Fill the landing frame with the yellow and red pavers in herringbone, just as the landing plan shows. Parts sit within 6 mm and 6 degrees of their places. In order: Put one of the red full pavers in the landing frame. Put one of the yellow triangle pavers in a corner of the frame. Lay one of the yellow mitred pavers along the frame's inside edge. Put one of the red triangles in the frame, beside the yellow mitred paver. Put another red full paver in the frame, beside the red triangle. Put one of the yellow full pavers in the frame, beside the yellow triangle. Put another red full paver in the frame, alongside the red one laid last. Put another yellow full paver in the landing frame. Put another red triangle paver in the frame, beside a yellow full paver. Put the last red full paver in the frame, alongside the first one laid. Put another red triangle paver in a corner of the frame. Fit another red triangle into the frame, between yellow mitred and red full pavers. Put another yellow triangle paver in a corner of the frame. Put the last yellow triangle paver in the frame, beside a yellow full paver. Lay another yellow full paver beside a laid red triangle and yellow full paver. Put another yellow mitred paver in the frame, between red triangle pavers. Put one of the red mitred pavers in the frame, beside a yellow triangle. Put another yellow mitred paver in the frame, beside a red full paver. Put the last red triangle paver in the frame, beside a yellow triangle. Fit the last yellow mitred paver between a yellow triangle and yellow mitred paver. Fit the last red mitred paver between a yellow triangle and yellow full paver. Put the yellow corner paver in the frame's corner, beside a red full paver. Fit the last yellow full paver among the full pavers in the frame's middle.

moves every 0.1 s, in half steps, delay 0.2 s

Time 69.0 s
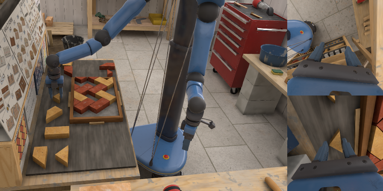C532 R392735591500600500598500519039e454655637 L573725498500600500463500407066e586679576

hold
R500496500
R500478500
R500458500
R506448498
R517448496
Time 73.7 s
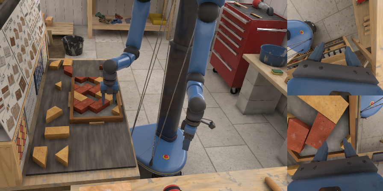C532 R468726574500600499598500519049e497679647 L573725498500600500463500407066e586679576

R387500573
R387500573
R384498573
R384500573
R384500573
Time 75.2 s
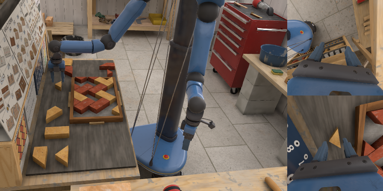C532 R386729626501600500598499519049e460669657 L573725498500600500463500407066e586679576

hold
R500516500
R499532498
R502530499
R502520499500500500472
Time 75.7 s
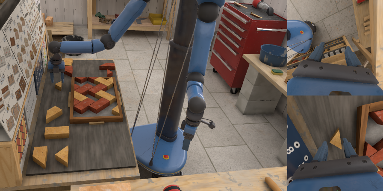C532 R386731626500600500598500519049e459668657 L573725498500600500463500407066e586679576

hold
hold
hold
R500496500
R500478500
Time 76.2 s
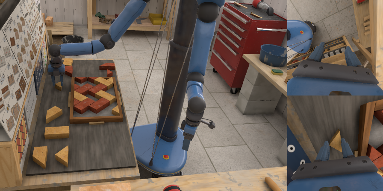C532 R386735625500600500598500519038e459668657 L573725498500600500463500407066e586679576

R501458502
R507448499
R516448497
R535454492
R554466487
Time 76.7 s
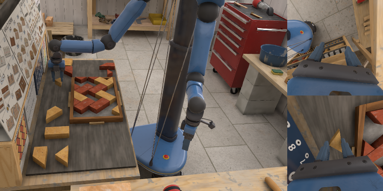C532 R387726625500600500598500519038e460669658 L573725498500600500463500407066e586679576

R579484483
R599496480
R611500478
R616500476
R618500475
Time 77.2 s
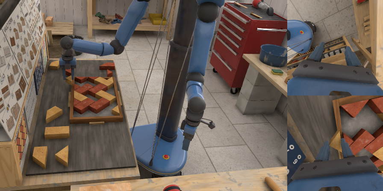C532 R407720621499600500598501519038e473677659 L573725498500600500463500407066e586679576

R618500475
R618500475
R618502475
R620502473
R617500473
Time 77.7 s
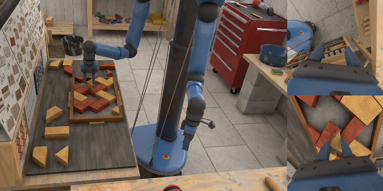C532 R440720614499600500598501519038e494684666 L573725498500600500463500407066e586679576

R605500477
R590502481
R567506485
R544510491
R521508494
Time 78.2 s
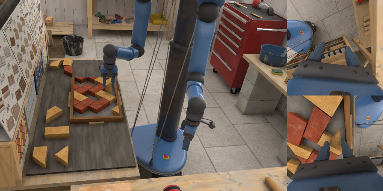C532 R469720608499600500598501519038e506686674 L573725498500600500463500407066e586679576

hold
R500500500
hold
hold
R500504500
R500510500500498500500
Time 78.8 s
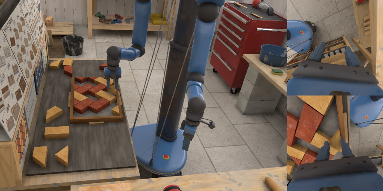C532 R472722607500600500598500519038e507686676 L573725498500600500463500407066e586679576

R500524500
R502536499
R503530497
R503516497
R503508497
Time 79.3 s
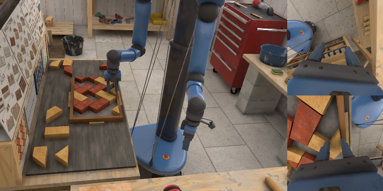C532 R473728607500600500598500520038e507686677 L573725498500600500463500407066e586679576

R502504499500500500511
hold
hold
hold
hold
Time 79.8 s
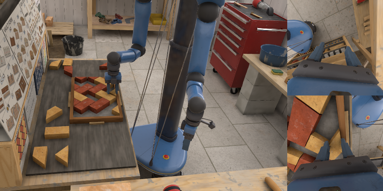C532 R473730606500600500598500520040e507686677 L573725498500600500463500407066e586679576

hold
R500498500
R500486500
R498476504500500500519
R484482518
R466492538500502500500
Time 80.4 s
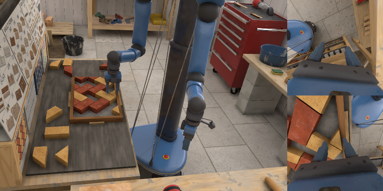C532 R473727606500600500598500520049e507686677 L573725498500600500463500407066e586679576

R446498561
R429500580500502500500
R419500588
R416500593501502502500
R414500594501504502500
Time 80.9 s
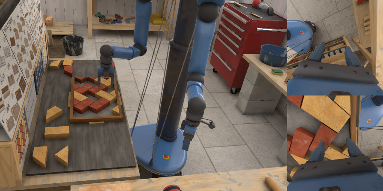C532 R459726622501600499598499519068e510686680 L573725498500600500463500407066e586679576

R414500594
R414500594503502500500
R414500594503504500500
R411500594503504503500
R411500594
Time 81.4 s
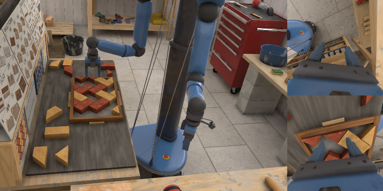C532 R435726648501600499599499516068e507686678 L573725498500600500463500407066e586679576

R413498596501502502500
R413498596501504502500
R413500596
R414500594503502500500
R411498594
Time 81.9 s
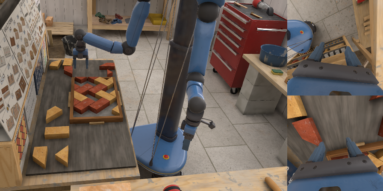C532 R411726674500600499599500513068e491684677 L573725498500600500463500407066e586679576

R413498593501504502500
R421502584
R434506571
R450510553
R468512533501502502500
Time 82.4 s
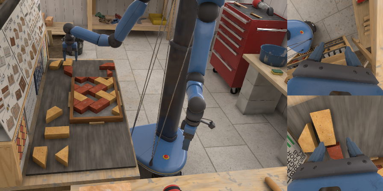C532 R388727699501600499599499511068e468676685 L573725498500600500463500407066e586679576

R484508515
hold
R500498500
hold
R500502500
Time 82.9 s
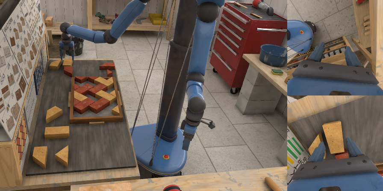C532 R382729705500600500600500510068e460672689 L573725498500600500463500407066e586679576

R500516500
R500530500
R500528500
R500520500501500502471
hold
